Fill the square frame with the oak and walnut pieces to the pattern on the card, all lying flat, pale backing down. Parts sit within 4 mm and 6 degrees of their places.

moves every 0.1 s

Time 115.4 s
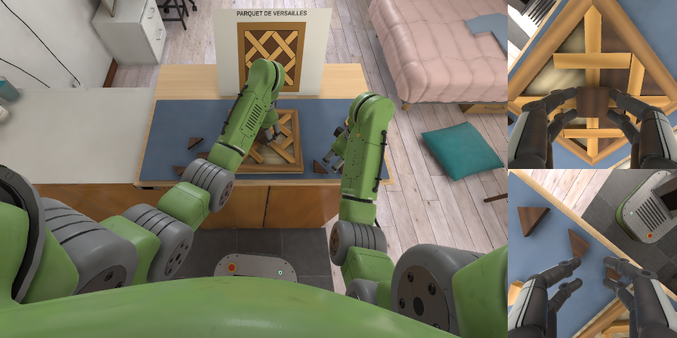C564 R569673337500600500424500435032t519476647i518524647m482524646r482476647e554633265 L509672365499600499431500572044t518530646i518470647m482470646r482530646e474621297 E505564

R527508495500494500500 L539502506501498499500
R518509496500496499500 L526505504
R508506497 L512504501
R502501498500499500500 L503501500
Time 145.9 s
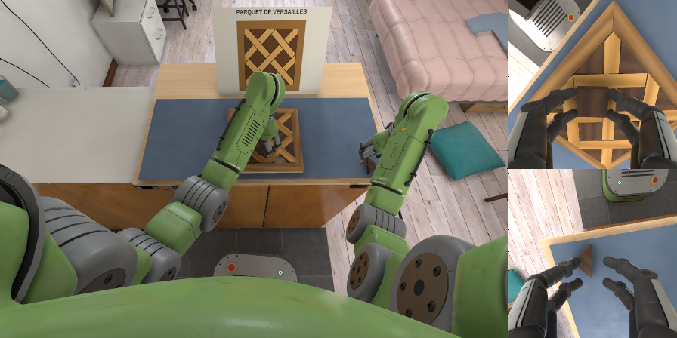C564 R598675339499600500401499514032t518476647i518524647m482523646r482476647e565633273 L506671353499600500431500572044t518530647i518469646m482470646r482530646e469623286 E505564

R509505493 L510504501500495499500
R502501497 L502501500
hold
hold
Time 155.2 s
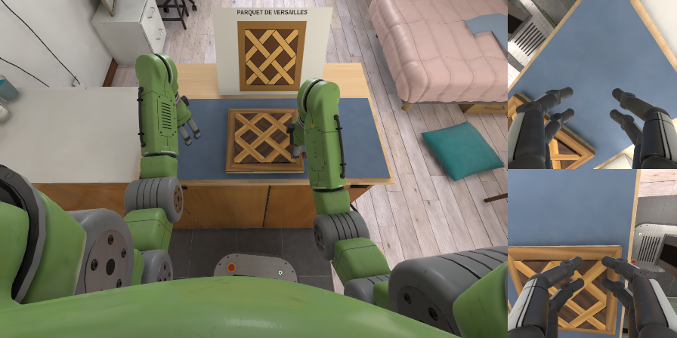C564 R538665348500600508500508400027t519479646i518522647m482521646r482479646e545630270 L441665361500600500429500571057t518536646i518464646m482464646r482536646e447619286 E505564

R556496520497500500500m500501500
R557499520497500500500
R557499520497500499500
R553499519497500499500
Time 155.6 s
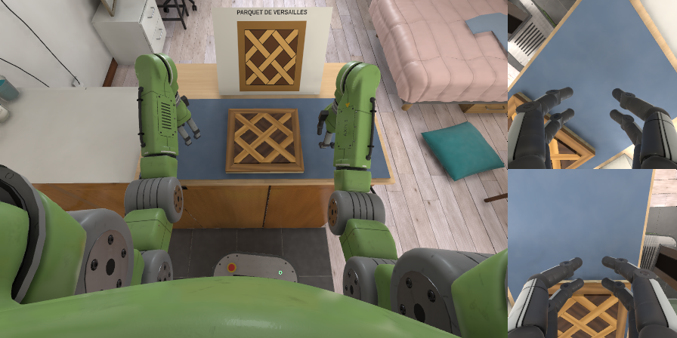C564 R562665356500600502500502400028t518478646i518522647m482522646r482478647e552625280 L441665361500600500429500571057t518536646i518464646m482464646r482536646e447619286 E505564

R547499516498500499500
R535499512499500499500 L500499499
R524499508
R511499503
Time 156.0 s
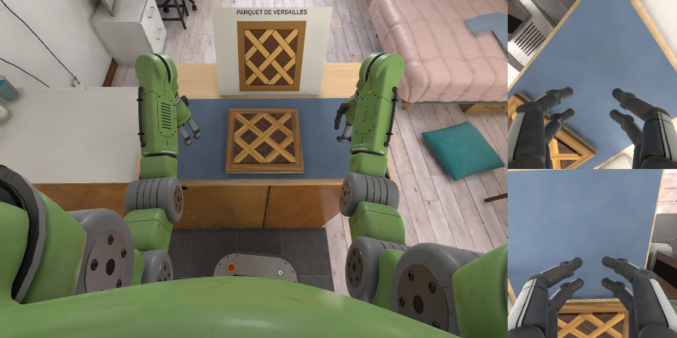C564 R575665361500600500500500400028t518478646i518522647m482522646r482478647e559621287 L440665361500600500429500571057t518536646i518464646m482464646r482536646e447619286 E505564

R504499500
hold
R499499499500500500500
hold
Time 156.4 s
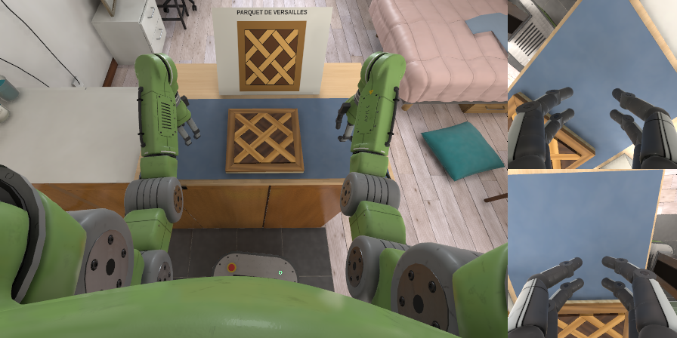C564 R576665362500600500500500400028t518478646i518522647m482522646r482478647e559621288 L441665361500600500429500571057t518536646i518464646m482464646r482536646e447619286 E505564

hold
hold
hold
hold
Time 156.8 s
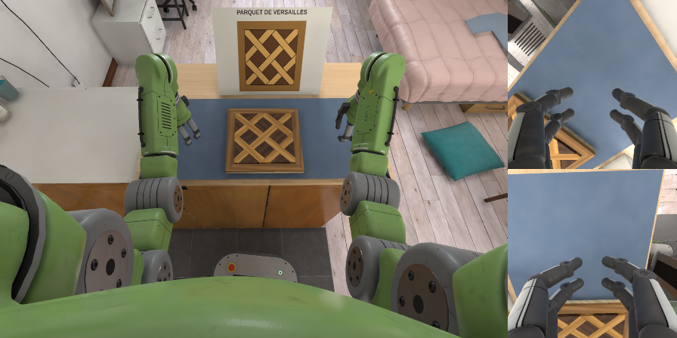C564 R576665361500600500500500400028t518478646i518522647m482522646r482478647e559620288 L441665361500600500429500571057t518536646i518464646m482464646r482536646e447619286 E505564

hold
hold
hold
hold
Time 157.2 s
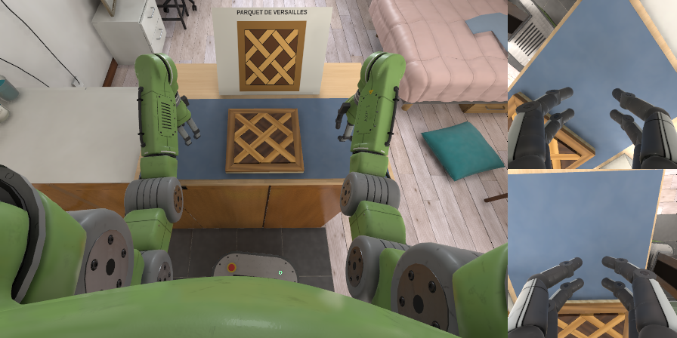C564 R576665361500600500500500400028t518478646i518522647m482522646r482478647e559620288 L441665361500600500429500571057t518536646i518464646m482464646r482536646e447619286 E505564

done
